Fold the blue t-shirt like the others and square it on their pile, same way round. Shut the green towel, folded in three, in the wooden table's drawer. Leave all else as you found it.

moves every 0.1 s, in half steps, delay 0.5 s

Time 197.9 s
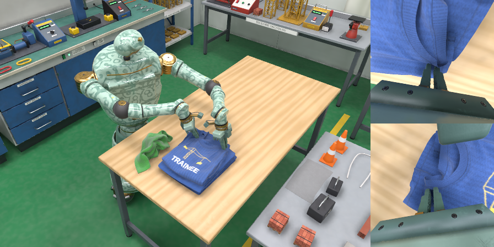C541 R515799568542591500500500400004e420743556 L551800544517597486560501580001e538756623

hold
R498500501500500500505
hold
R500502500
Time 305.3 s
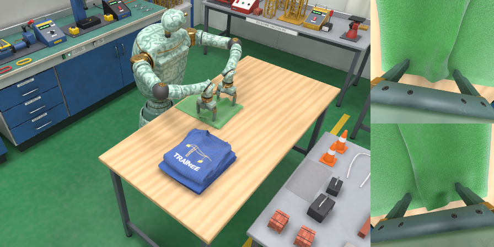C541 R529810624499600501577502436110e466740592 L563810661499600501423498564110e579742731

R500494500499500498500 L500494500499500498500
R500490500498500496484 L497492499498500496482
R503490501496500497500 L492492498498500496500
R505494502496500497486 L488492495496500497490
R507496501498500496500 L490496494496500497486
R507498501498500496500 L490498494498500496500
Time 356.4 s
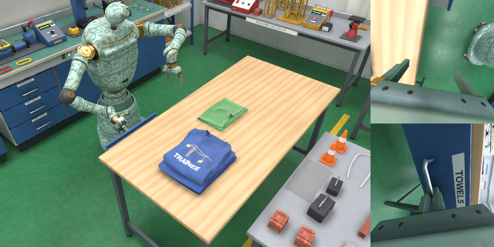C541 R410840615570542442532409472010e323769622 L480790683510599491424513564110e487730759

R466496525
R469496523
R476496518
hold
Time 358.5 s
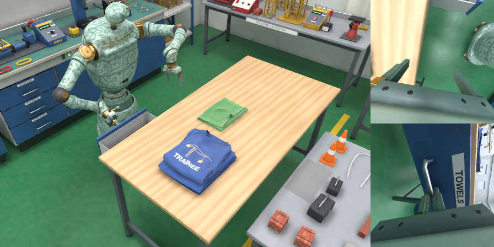C541 R395840627570542442531409472010e313769625 L480790683510599491424513564110e487730759

R483496514
R483496514
R481496515
R481496515
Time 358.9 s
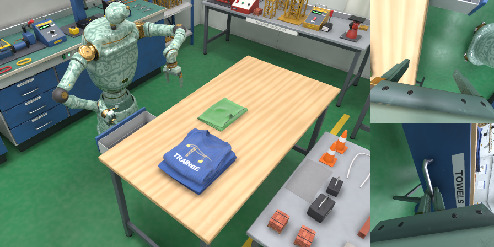C541 R393840629570542442531409472010e312769625 L480790683510599491424513564110e487730759

R481496515
R483496514
R481496515
R481496515
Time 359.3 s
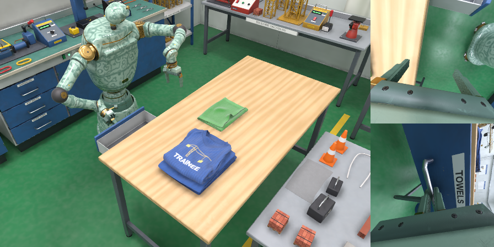C541 R391840631570542442532409472010e311769626 L480790683510599491424513564110e487730759

R481496515
R483496514
R483496514
R481496515
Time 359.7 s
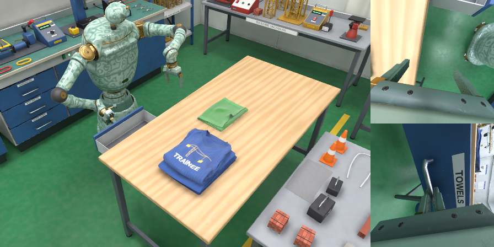C541 R389840632570542442532409472010e310770626 L480790683510599491424513564110e487730759

R481496515
R483496514
R483496514
R481496515
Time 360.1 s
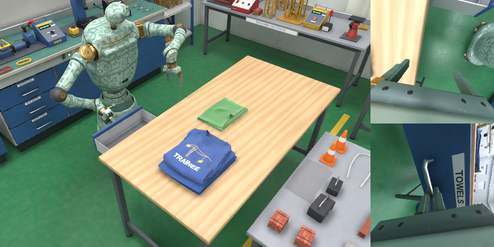C541 R387840634570542442532409472010e309770627 L480790683510599491424513564110e487730759

R481496515
R481496515
R483496514
R483496514
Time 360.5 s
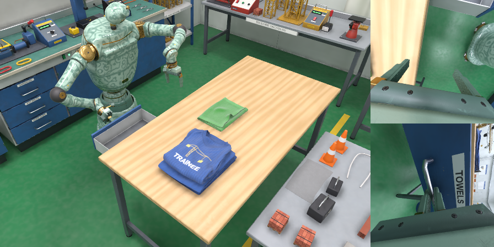C541 R385840636570542442532409472010e308770627 L480790683510599491424513564110e487730759

R481498515
R482498517
R482498517
R482498517
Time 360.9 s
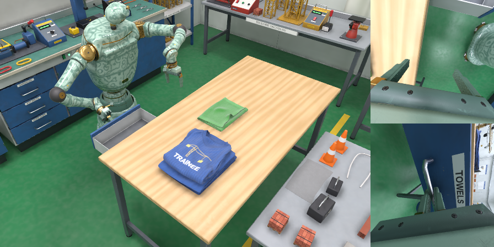C541 R383840637570542442532409472010e307770628 L480790683510599491424513564110e487730759

R482498517
R482498517
R484498516
R484498516
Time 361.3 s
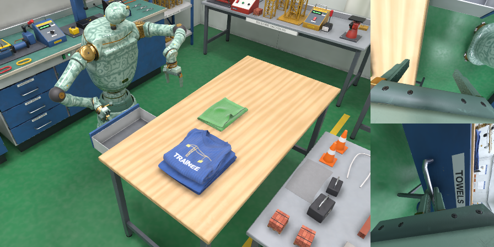C541 R381840639570542442532409472010e307770628 L480790683510599491424514564110e487730759

R482498517
R482498517
R482498517
R482498517
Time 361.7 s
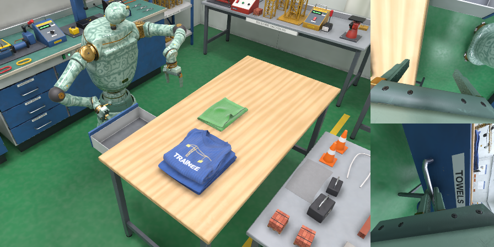C541 R379840640570542442532409472010e306770629 L480790683510599491424513564110e487730759

R482498517
R485498515
hold
hold
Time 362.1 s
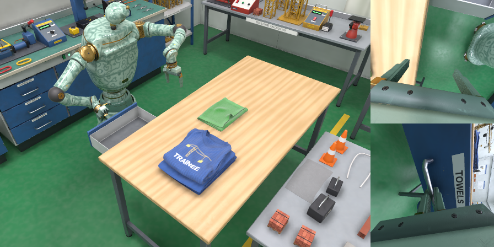C541 R378840642570542442532409472010e305771629 L480790683510599491424513564110e487730759

hold
R498498501500500500500
hold
hold
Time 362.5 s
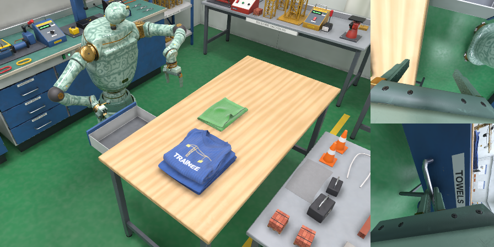C541 R376840643570542442532409472010e304771630 L480790683510599491424514564110e487730759

hold
R500500500
hold
hold
hold
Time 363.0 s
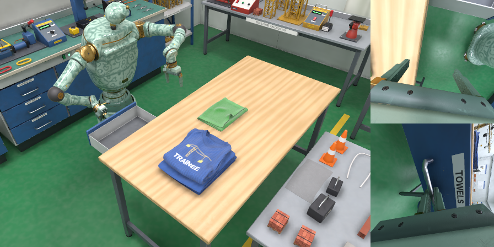C541 R376840643570542442531409472010e304771630 L479790683510599491424514564110e487730759

R500500500500500500521
hold
hold
hold
R497498504
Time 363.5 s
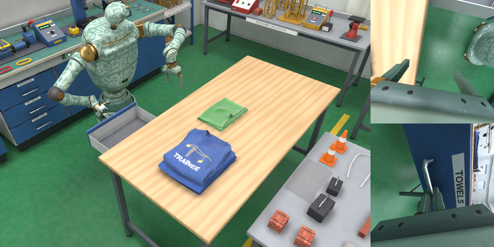C541 R376840643570542442531409472010e304771630 L479790683510599491424514564110e487730759

R487494514498500501500
R476488522498498501505
R469480523499496503500
R473474517501492502500
R479466503501484502500
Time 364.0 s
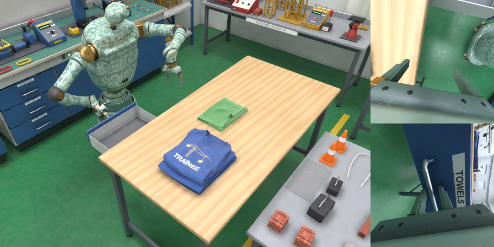C541 R376840643570542442531409472031e304771630 L479790683510599491424514564110e487730759

R483460489502478504500
R481456478502474504500
R479454473502472504500
R476452468502472504500
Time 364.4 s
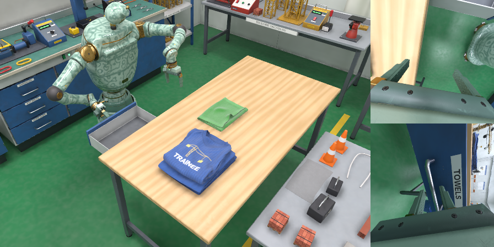C541 R371837647570543443533410473036e301768630 L479790683510599491424514564110e487730759

R477452467502472504500
R480454468502472504500
R483458473502472504500
R490460478503472505500
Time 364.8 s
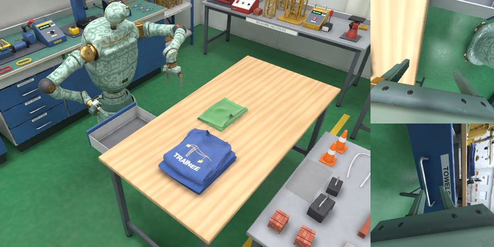C541 R366827644579545458540411479036e291748631 L479790683510599491424514564110e487730759

R501466481502476508505e486452528
R514472479503490514500e489466522
R525478475504504520506e492478515
R537480476505508522500e503486501
